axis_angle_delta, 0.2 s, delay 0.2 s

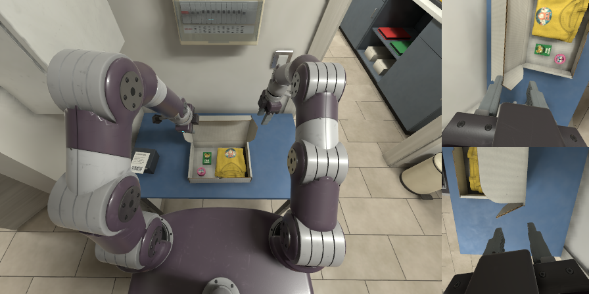R 565 -186 271, 0 12 -99, 97 22 3, 43. L 482 116 324, 44 -8 -90, -89 8 -44, 44. Base. Head 0 58. Camera 12 0 913, 53 0 -85, 0 -100 0

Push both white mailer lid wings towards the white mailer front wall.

right position: 0.2 0.0 -0.6; rotation: 0.98 0.10 0.20 1.2
left position: 1.2 3.9 -0.6; rotation: 0.27 0.95 -0.15 14.7; gripper: 4.5
base: 0.0 0.0 0.0
